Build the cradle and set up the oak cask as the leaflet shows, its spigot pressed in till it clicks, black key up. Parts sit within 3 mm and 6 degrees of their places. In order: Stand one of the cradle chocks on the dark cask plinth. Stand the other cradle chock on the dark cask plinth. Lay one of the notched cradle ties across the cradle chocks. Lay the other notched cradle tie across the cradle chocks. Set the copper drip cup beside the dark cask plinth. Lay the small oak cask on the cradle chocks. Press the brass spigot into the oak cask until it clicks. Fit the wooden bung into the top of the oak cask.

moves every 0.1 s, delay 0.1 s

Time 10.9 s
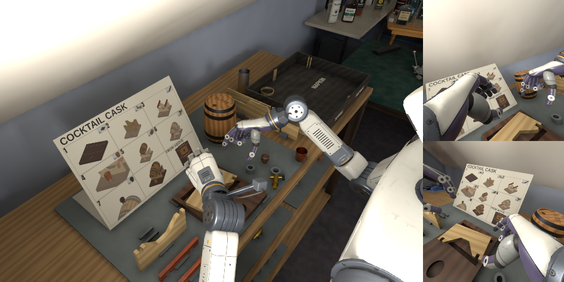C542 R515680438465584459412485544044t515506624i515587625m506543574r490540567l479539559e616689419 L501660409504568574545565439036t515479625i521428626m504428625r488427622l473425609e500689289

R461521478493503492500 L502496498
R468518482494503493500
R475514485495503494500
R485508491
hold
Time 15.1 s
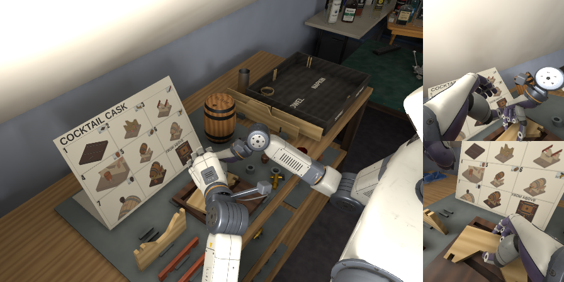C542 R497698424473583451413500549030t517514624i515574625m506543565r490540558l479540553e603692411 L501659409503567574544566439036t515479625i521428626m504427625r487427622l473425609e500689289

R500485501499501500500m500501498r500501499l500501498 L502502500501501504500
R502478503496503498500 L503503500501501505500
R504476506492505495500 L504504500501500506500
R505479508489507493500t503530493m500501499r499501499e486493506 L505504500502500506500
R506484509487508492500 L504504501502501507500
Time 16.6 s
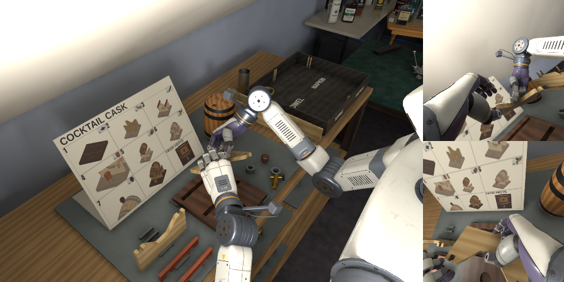C542 R504678433474560424439551561030t515515624i515575625m506545562r490542556l478541551e590684419 L505664409486558580521581445038t515480625i521427626m504427625r487426622l473424609e506692284

hold
L500500500
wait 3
L500506507500499500500t500496500i500502500m500501500r500503500l500503500
L499512514500498500500t501489498i500506499m500503499
L498517522t500495499i500503499m500501499
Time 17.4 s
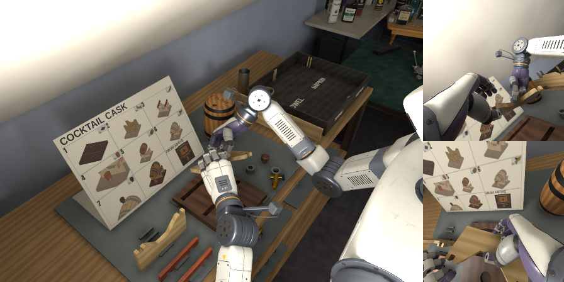C542 R504678433475560424439551561030t515515624i515575625m506545562r490542556l478541551e590683419 L505665411485558580522581445035t515478624i521428626m504427625r487428622l473426609e509694286

L497519525t501489498i499506499m500504500
L496518525t499505501i500498501m500501501
L495517522i500498501
L496513518e504501513
L497509513e503501510
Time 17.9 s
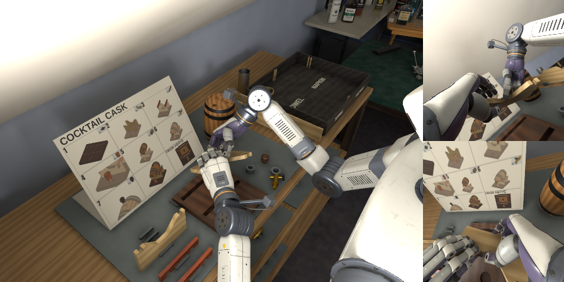C542 R504678433475560424439551561030t515515624i515575625m506545562r490542556l478541551e590684419 L503674423485558580522581445030t515475624i521430626m504430625r488429622l473427609e513695294

L499504507e502500505
Rt504530493r500501500 Le501500501
hold
hold
Lt502485500i501507500m500507501
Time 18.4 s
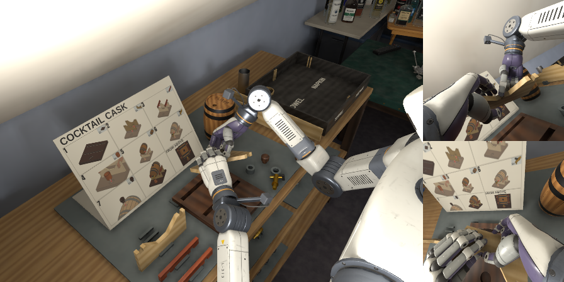C542 R504678433475560424439551561030t517515624i515575625m506545562r490543556l478541551e590683419 L503676425485558580522581445032t514477624i521430626m504430625r488429622l473427609e513695295

Lt503480498i500514497m500513495
Lt503479497i500514496m500514494
Lt502484496i499514495m501514493
L500500500t503476492i499513495m501512494
Lt503471488i499514494m501512493
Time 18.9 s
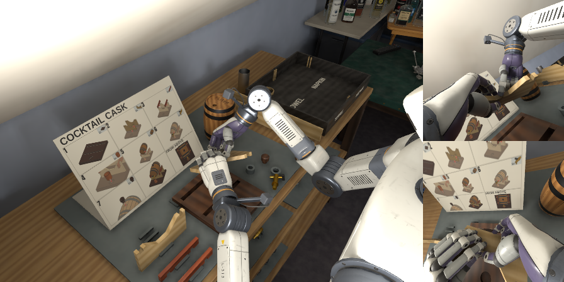C542 R504678433475560424439551561030t517515624i515574625m506545562r490543556l478541551e590683419 L503676425485558580522581445007t517464625i521441623m504442622r488429622l473427609e513695295

Lt502471488m500513492
Lt501470487
Lm501512493
hold
Rt501530493
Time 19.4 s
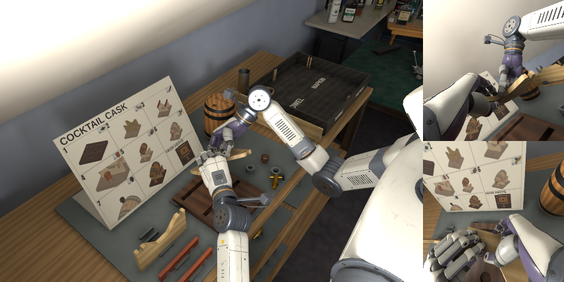C542 R504678433475560424439551561030t517515624i515575625m506545562r490543556l478541551e590683420 L503676425485558580522581445006t517463625i521442623m503443621r487429622l473427609e513695295

hold
hold
Rt500516498i502486498
Rt501500500i500499500
Rt500498500i500502500
Rt501496500i500504500
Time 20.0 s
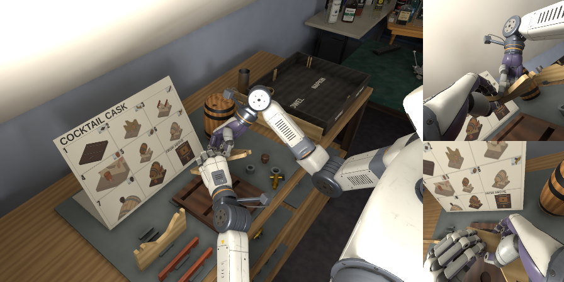C542 R504678433475560424439551561032t517513625i515576625m506545562r490543556l478541551e590683420 L503676425485558580522581445006t517463625i521442623m504443621r487429622l473427609e513695295

Rt500491500i500510500m500499503r500499502l500499501
Rt499490500i500512500m500499506r500499504l501497503
Rt498494500i500508500l501498506
Rt498499500m500500506r500499506l501499506
Rm500500506r500499505l500499505
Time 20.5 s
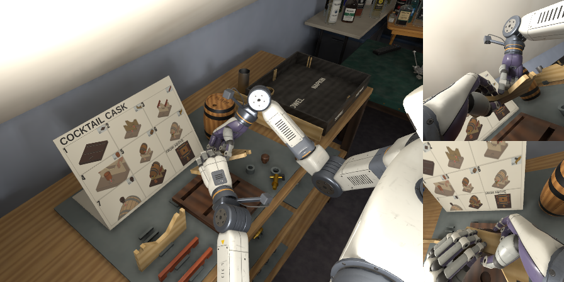C542 R504678433475560424439551561048t516503625i515588625m506544568r490542560l479539555e590683420 L503676425485558580522581445006t517463625i521442623m504443621r487429622l473427609e513695295

Rr500499504l500500505
Rt500501500m500500503r500500502l500500506
Rr500500502l500501505
hold
Rl501501502
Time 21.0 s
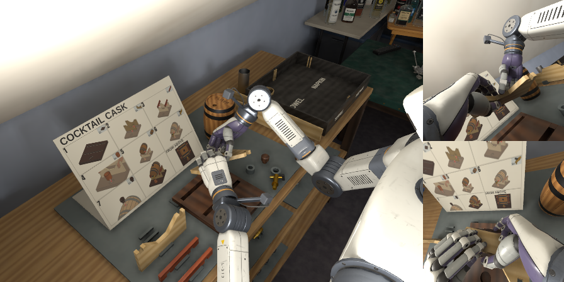C542 R504678433475560424439551561046t515505625i515588625m506544574r490541566l479539563e590683420 L503676425485558580522581445006t517463625i521442623m504443621r487429622l473427609e513695295

R501497504
R503492510l501500500e506492515
R506486519l501500499e508486523
R509480527l500499497e510480529
R514476529502499502500e514480528
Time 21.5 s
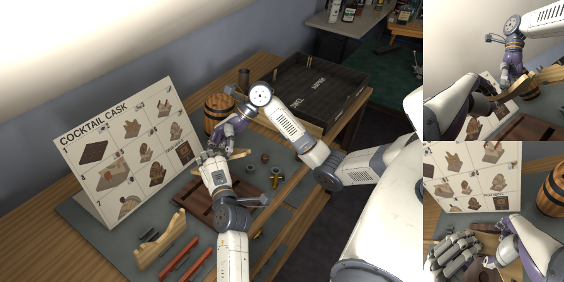C542 R506673438475560424439551561046t515505625i515588625m506544574r490541566l479539563e593678428 L503676425485558580522581445006t517463625i521442623m504443621r487429622l473427609e513695296

R521477527507497506500l500500498
R525482519511495509500l500500498 L499500500499499499500
R526490508513494511500 L498501499498498497500
R526495501514493512500l500500499 L495501499496498494500
R525497499514493512500 L493502500494498491500e488495504
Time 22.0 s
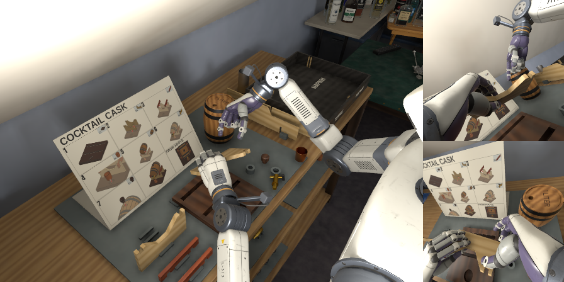C542 R517665448472568433429532563046t515505625i515588625m506544574r490541566l479539560e606677432 L502677425485560578526579444006t517463625i521442623m504443621r487429622l473427609e513695296

R525497500514493512500 L490503500493497488500e486494507
R525497500514493512500 L489505500491496486500e488494509
R525497500514493512500 L488505500490495486500e489494511
R525497499514493512500 L488504500490495485500
R526498499514493512500 L488505500490495485500e486491512
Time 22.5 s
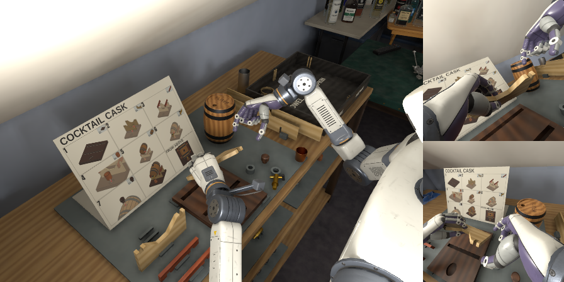C542 R530664448464577448418500557046t515505625i515588625m506544574r490541566l479539560e621683427 L497679425496574568545562436006t517463625i521442623m504443621r487429622l473427609e507692301

R526498500515493512500 L487504500490496485500e480486511
R525498500514494511500 L487505500490496485500e479485510
R525497500514493511500 L487505500490496485500e480485511
R525498499514493512500 L488505500491496486500e480485509
R525498500514493512500 L490506500492496488500e483486507
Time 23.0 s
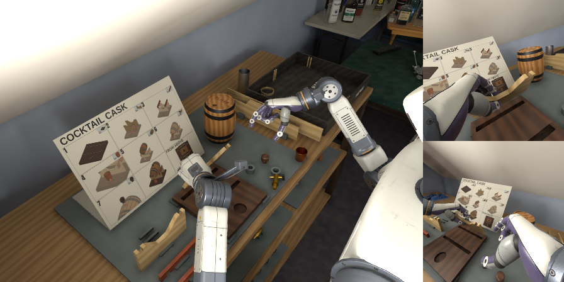C542 R543662449453580464415469543046t515505625i515588625m506544574r490541566l479539560e634687417 L492682425513583554564535431006t517463625i521441623m504443621r487429622l473427609e497685306

R525498500514493512500 L492509500494497491500
R524498500513494511500 L496514500496499495500
R520499499511495509500 L499513500
R516499500509496507500 L500508500
R510499500506497505500
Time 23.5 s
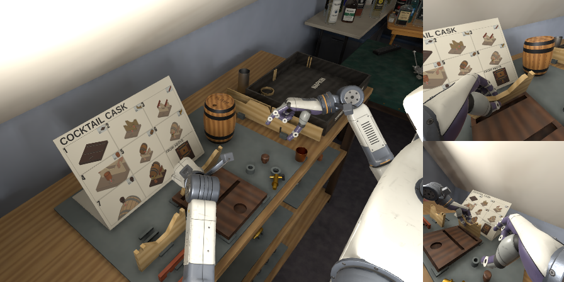C542 R554661449441577477420445524046t515505625i515588625m506544574r490541566l479539560e640691406 L489688424521586547569522431006t517463625i521441623m504443621r487429622l473427609e495683307

hold
hold
L500499500500499500500
R500500500
L500499500500500500500
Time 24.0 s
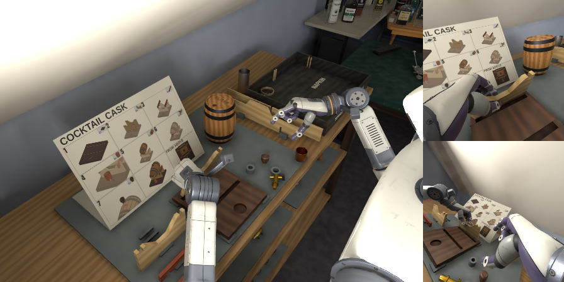C542 R556661449439576479421442521046t515505625i515588625m506544574r490541566l479539560e640691405 L489688424520586547569522431006t517463625i521441623m504443621r487429622l473427609e495683307

hold
hold
L500500500
L500503499500502499500
L500505499500503498500
L499506499501503497500
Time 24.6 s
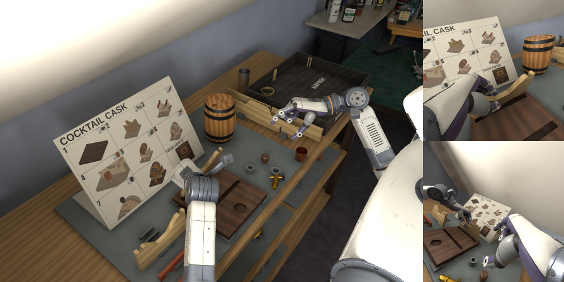C542 R556661449439576479421442521046t515505625i515588625m506544574r490541566l479539560e640691405 L489689424522586547568521430006t517463625i521441623m504443621r487429622l473427609e495683306

L499505499501503498500
L500505498
L501504498500501499500
L502503498499500498500
L501501498497500496500
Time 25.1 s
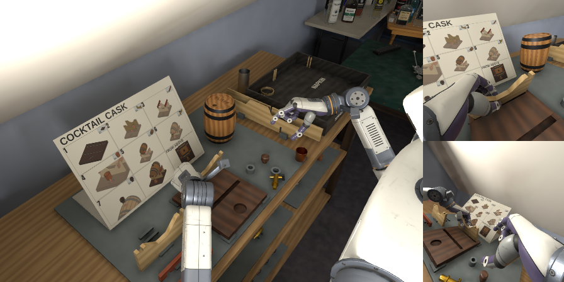C542 R556661449439576479421442521046t515505625i515588625m506544574r490541566l479539560e640691405 L489692423526585546566519428006t517463625i521441623m504443621r487429622l473427609e494683304

L498501500494501493500
L495501502492501490500
L494502502491500490500
L495502503491500491500
L496503503492500495500
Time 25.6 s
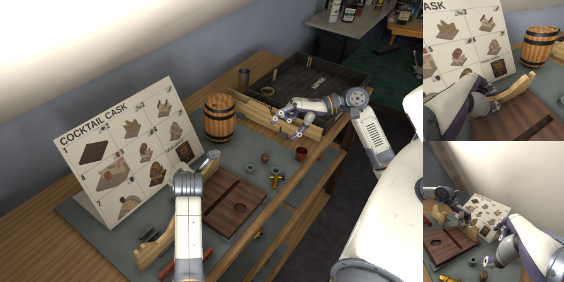C542 R556661449439576479421442521046t515505625i515588625m506544574r490541566l479539560e640691405 L488692424539585535567499426006t517463625i521441623m504443621r487429622l473427609e491679310

L497504502494500498500
L499505502496500500500
L499505501
hold
L500501500
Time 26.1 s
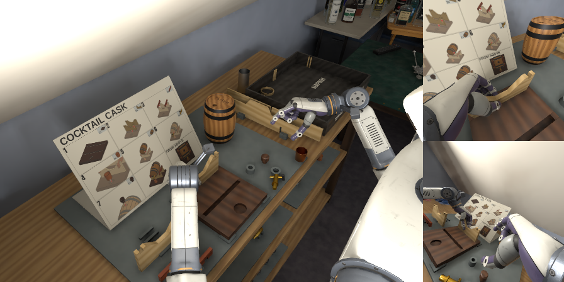C542 R556661449439576479421442521046t515505625i515588625m506544574r490541566l479539560e640691405 L488694425540587529567494426006t518463625i521441623m504443621r487429622l473427609e491677313

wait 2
Lt500480493i499509497m500508496
Lt500495499i500502499m500502499
Lt500501500i500498500m500498500r500498500l500498500
Lt500503499i500496500m500496500r500496500l500496500
Lt499508499i500493500m500493501r500493500l500493500
Lt498514499i500488501m500488503r500495500
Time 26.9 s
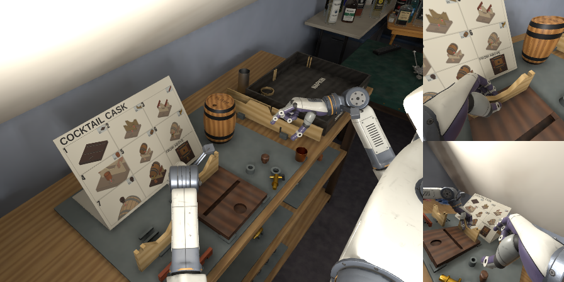C542 R556661449439576479421442521046t515505625i515588625m506544574r490541566l479539560e640691405 L488695425540587529567494426014t518467625i521437623m504439621r487425622l473423609e491677313

Lt498511499i500492501m500491503r500501500l500500499
Lt498505500i500499502m500497503r500506500l500505500
Lt499500500i500502501r500507500l500507500
Lm500501501
Ll500503500
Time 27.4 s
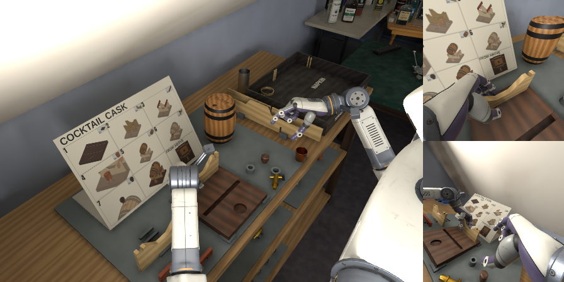C542 R556661449439576479421442521046t515505625i515588625m506544574r490541566l479539560e640691405 L488695425540587529567494426030t515476624i521431625m504431625r487430622l473427609e491677313

hold
L499498499
L496491497
L491481494
L486471490
L483467483
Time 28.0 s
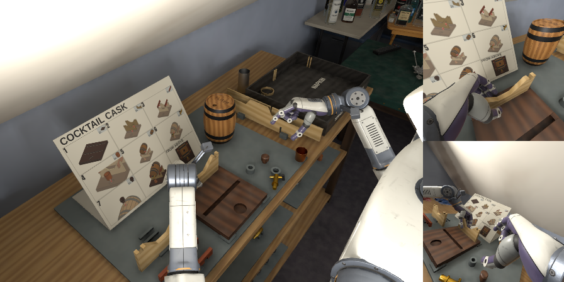C542 R556661449439576479421442521046t515505625i515588625m506544574r490541566l479539560e640691405 L485689423540587529567494426030t515476624i521431625m504431625r487430622l472428609e488675313

L480468472500499500500e481488482
L478473461499498500500
L478482452500498500500
L478490448500498500500
L478497446500497500500
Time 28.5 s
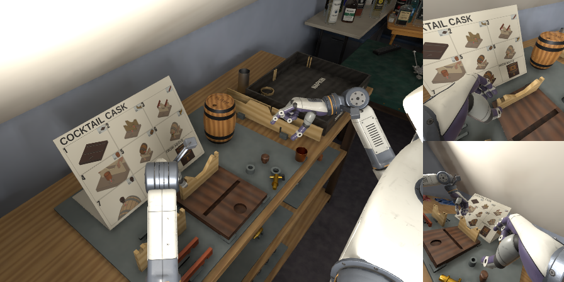C542 R556661449439576479421442521046t515505625i515588625m506544574r490541566l479539560e640691406 L474676405539587530569494428030t515476624i521431625m504431625r487430622l472428609e480672296

L478499446500497500500
L479503446499497500500
L479506448499498500500
L480510452500498500500
L482511457500498500500
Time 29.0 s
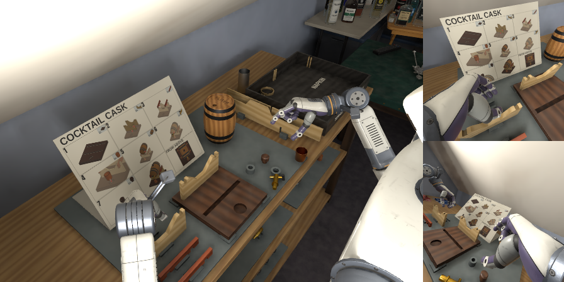C542 R556661449439576479421442521046t515505625i515588625m506544574r490541566l479539560e640691406 L463677378537587532573494432030t515476624i521431625m504431625r487430622l472428609e480670270

L487510466500498500500
L490508476
L495505488
hold
hold
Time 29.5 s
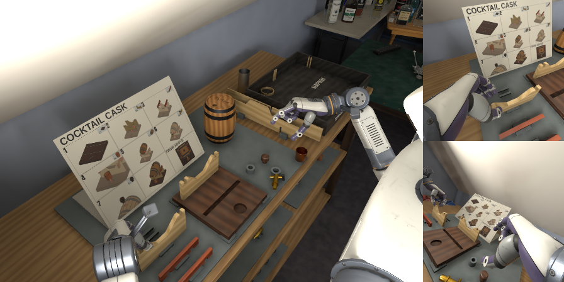C542 R556661449439576479421442521046t515505625i515588625m506544574r490541566l479539560e640691406 L457681365536587533575495434030t515476624i521431625m504431625r487430622l472428609e483668259

hold
L500500500
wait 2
L504511504499499500500
L508521508
L512529512
